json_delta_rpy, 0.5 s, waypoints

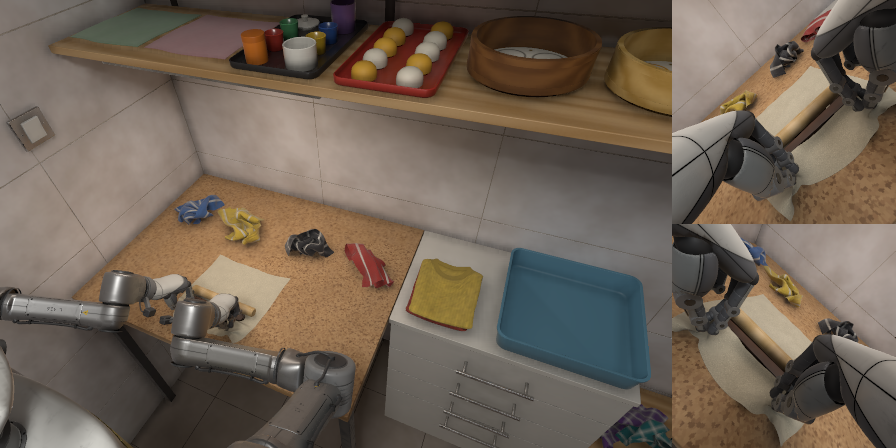R 508 146 834, 0 0 -100, 98 20 0, 0, tips 18 45 134, 26 56 135, 7 54 134, -11 43 69. L 511 293 834, 1 0 -100, -98 20 -1, 0, tips 18 -46 134, 27 -56 136, 6 -53 134, -11 -45 66. Base. Camera 83 -433 1806, 64 33 -69, 41 -91 -5

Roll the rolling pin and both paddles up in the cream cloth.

{"right": {"position": {"x": -5.2, "y": -5.4, "z": 4.6}, "rotation": {"roll": -0.1, "pitch": 0.6, "yaw": -1.3}, "grip": 0.37, "thumb": {"thumb_x": -4.1, "thumb_y": -24.8, "thumb_z": 0.0}, "index": {"index_x": -0.2, "index_y": 20.8, "index_z": 0.9}, "middle": {"middle_x": 0.0, "middle_y": 25.7, "middle_z": 1.2}, "ring": {"ring_x": 0.0, "ring_y": -0.2, "ring_z": 1.7}}, "left": {"position": {"x": -4.6, "y": 5.9, "z": 4.7}, "rotation": {"roll": 0.0, "pitch": 0.8, "yaw": 1.8}, "grip": 0.39, "thumb": {"thumb_x": -4.3, "thumb_y": 27.1, "thumb_z": -0.4}, "index": {"index_x": 0.2, "index_y": -24.4, "index_z": 0.2}, "middle": {"middle_x": -0.2, "middle_y": -22.9, "middle_z": 0.8}, "ring": {"ring_x": 0.0, "ring_y": 1.0, "ring_z": 5.0}}}
